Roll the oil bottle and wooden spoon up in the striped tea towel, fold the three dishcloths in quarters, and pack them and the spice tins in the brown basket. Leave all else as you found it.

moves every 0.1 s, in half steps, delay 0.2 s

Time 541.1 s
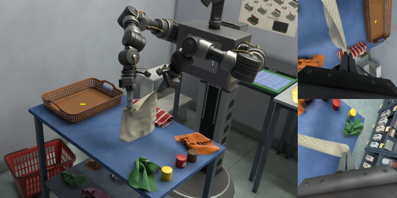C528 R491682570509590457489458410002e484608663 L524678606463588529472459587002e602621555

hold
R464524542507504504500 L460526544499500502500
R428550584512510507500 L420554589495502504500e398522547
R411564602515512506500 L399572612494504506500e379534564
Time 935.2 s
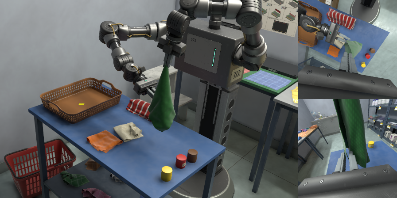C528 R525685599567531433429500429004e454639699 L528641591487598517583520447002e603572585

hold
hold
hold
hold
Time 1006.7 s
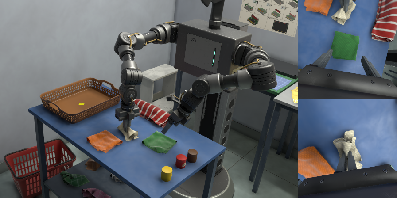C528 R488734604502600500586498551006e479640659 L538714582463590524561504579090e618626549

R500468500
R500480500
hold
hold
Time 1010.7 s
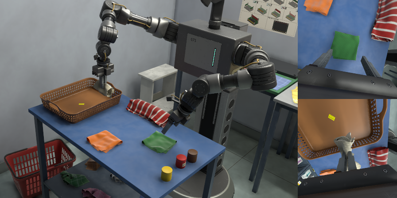C528 R450702657500600500569500572006e454614715 L538714582463590524561504579090e618626549

R476522537e495508531
R477522535500498500500e495512531
R479526534500496500500
R485542524
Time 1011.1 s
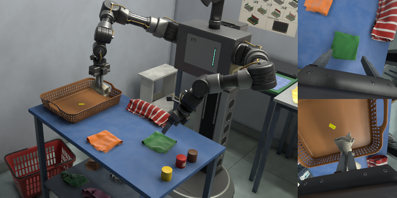C528 R445706665500600500567500574006e452616722 L538714582463590524561504579090e618626549

R491560513
R494566506
R497564505
R495546502
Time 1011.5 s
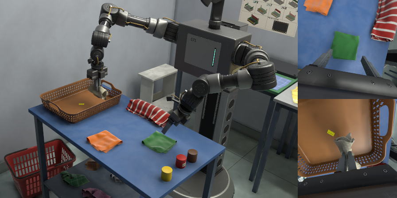C528 R442715671500600500566500575006e451621725 L538714582463590524561504579090e618626549

R491526495
R490516490
R491516488
R491514486
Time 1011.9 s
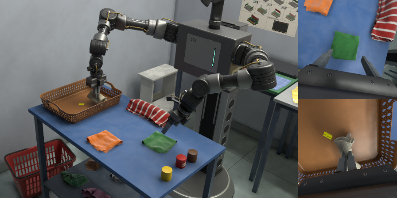C528 R440726671500600500566500575006e450628724 L538714582463590524561504579090e618626549

R489510487
R488506489
R489506487
R489508487
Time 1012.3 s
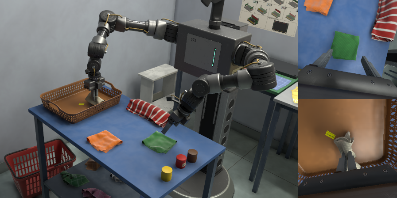C528 R438729668500600500566500575006e450630720 L538714582463590524561504579090e618626549

R489508487
R489508487
R491508488
R491510491
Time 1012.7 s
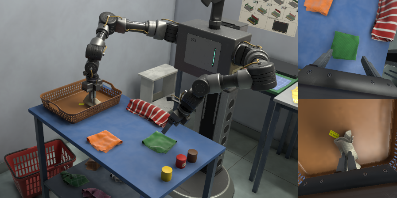C528 R435730665500600500566500575006e450631717 L538714582463590524561504579090e618626549

R490508493
R494504494
hold
hold
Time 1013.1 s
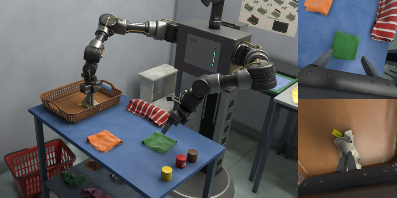C528 R433732663500600500566500575006e450633714 L538714582463590524561504579090e618626549

hold
R502502501
R504506502
R504508502
R503510504
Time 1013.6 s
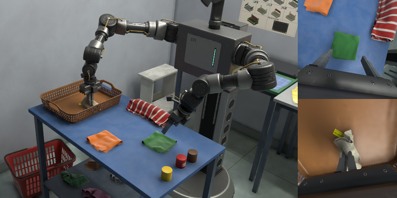C528 R433733663500600500566500575006e450633714 L538714582463590524561504579090e618626549

R503510504
R504510502498500499500
R502510501
R499510502
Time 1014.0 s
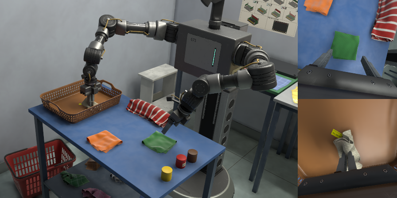C528 R434734663500600500566500575006e450634714 L538714582463590524561504579090e618626549

R497510501
R500500500
hold
hold
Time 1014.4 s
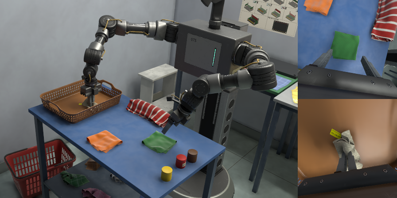C528 R434736663500600499566500575006e450635714 L538714582463590524561504579090e618626549

hold
hold
hold
hold
R499502502
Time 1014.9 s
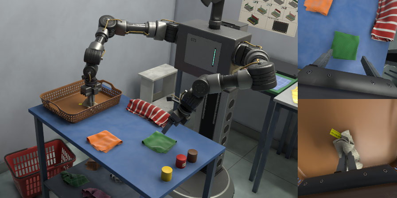C528 R434736663500600500566500575006e450635714 L538714582463590524561504579090e618626549

R499504502
hold
hold
hold
R499506502
hold
hold
R497504501500500500510
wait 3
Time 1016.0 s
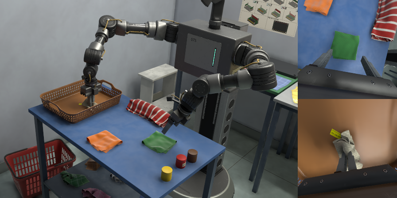C528 R434736663500600499566501575006e450635714 L538714582463590524561504579090e618626549

R502502501
R502502501
R500504500
hold
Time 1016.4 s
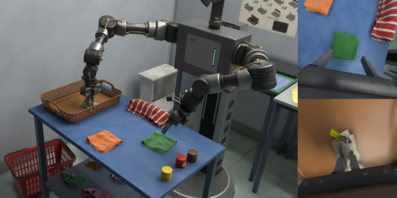C528 R434736664500600499566500575016e450635715 L538714582463590524561504579090e618626549

hold
R500502500500500500512
hold
hold
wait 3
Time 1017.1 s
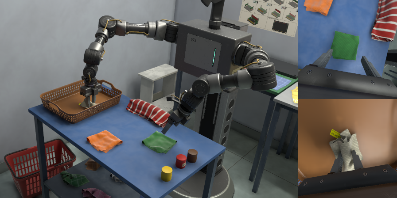C528 R434736663500600499566500575028e450635714 L538714582463590524561504579090e618626549

hold
R502504501
hold
R500504500
hold
hold
R500504500500500500512
R500506500
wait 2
R501506503
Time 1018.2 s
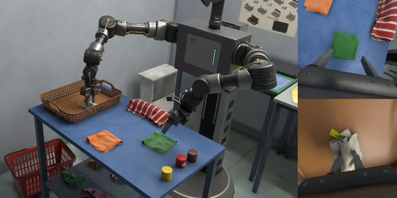C528 R434736663500600499566500575037e450636714 L538714582463590524561504579090e618626549

hold
hold
hold
R501506503500500500512
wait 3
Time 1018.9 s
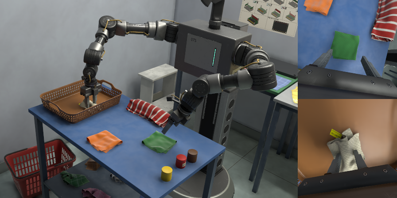C528 R434736663500600500566500575041e450636714 L538714582463590524561504579090e618626549

R500506500
hold
hold
hold
R500506500500500500512
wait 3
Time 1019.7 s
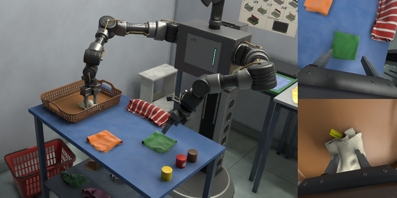C528 R434736663500600500566500575052e450636714 L538714582463590524561504579090e618626549

hold
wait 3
R501506503499498502510
hold
R499506502500500500500
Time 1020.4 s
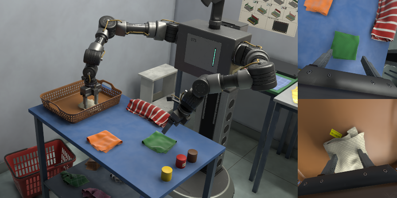C528 R434736663500600500566500575063e450636714 L538714582463590524561504579090e618626549

R500506500
hold
hold
hold
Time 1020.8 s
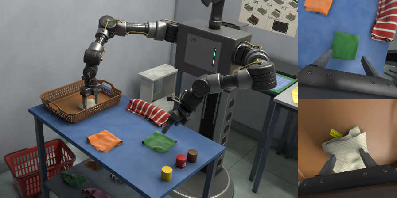C528 R434736663500600500566500575073e450636714 L538714582463590524561504579090e618626549

hold
R500506500499500502510
hold
hold
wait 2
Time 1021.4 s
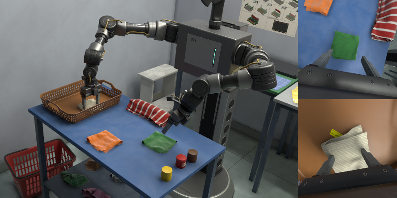C528 R434736663500600500566500575083e450636714 L538714582463590524561504579090e618626549

hold
hold
R499504502
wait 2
R500498500500500500500
R500482500
R500464500
R500452500
R502454501498500499500
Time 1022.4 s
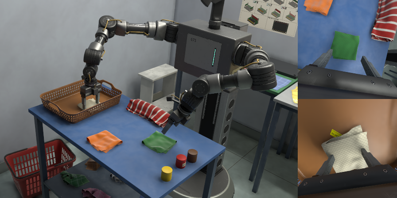C528 R434735664500600500566500575083e450635714 L538714582463590524561504579090e618626549

R502470501
hold
hold
hold
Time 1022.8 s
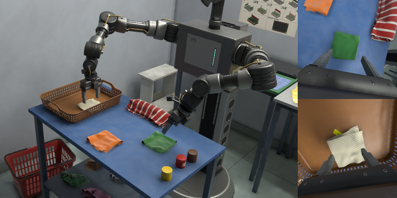C528 R434726664500600499566500575083e450630717 L538714582463590524561504579090e618626549

R503470490502500501487
R506442480
R510432478
R512438477
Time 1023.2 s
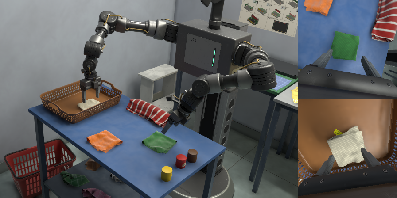C528 R434724663500600500566500575083e450629716 L538714582463590524561504579090e618626549

R520456463e513466468
R527476446e515476451
R530484439e514492444
R534486437e515496447
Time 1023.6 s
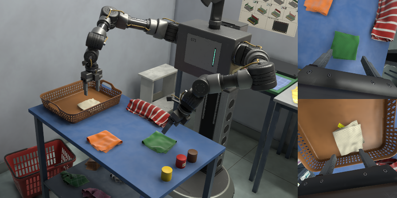C528 R437711657500600500566500575070e452621712 L538714582463590524561504579090e618626549

R533486438
R532488440
R529496434495500497500
R527506428491500495500
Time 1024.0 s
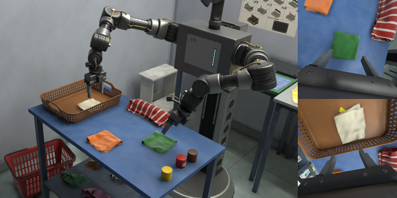C528 R444708643500600500566500575070e456619700 L538714582463590524561504579090e618626549

R525512427489502494500
R525512425488502493500
R524512426487502495500
R526512426487502495500
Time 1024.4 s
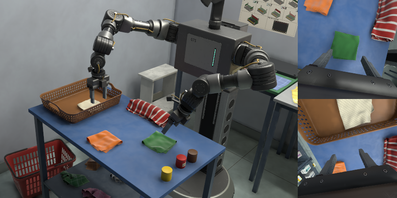C528 R450709628503600495567502575070e459622690 L538714582463590524561504579090e618626549

R526510426488502493500
R525510427488502493500
R524512426487502495500
R524514429489502494500
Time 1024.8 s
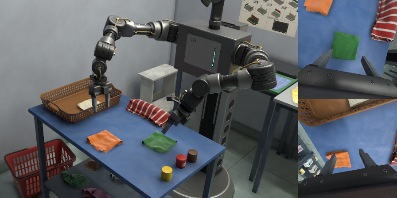C528 R455711612507599486568505573070e463627680 L538714582463590524561504579090e618626549

R521522439494500494500
R517532448500500496500
R513538455503500495500
R513542455506500494500e576540423
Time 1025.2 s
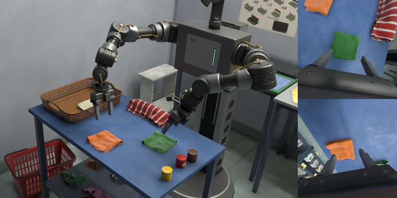C528 R460715597512597480569507572070e470632670 L538714582463590524561504579090e618626549

R513542455506500494500
R512534457502500496500
R509520471501498498500
hold
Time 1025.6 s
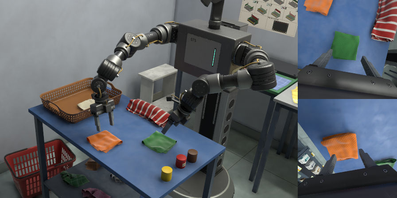C528 R463723588517597483569501573070e486642653 L538714582463590524561504579090e618626549

hold
hold
R500500500
hold
